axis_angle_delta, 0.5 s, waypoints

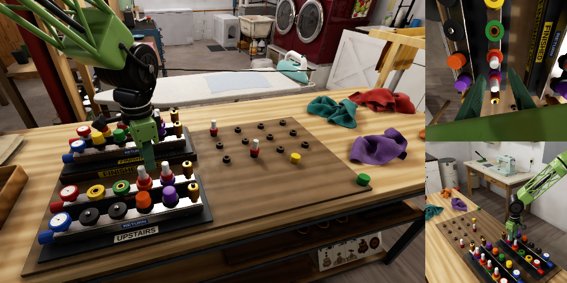R 751 93 994, -1 1 -100, 52 86 0, 44. Base. Camera 459 -259 1367, 71 40 -59, 49 -87 0

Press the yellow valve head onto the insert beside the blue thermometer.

position: 14.5 -13.7 -1.6; rotation: -0.68 0.06 0.73 0.7
base: 0.0 0.0 0.0
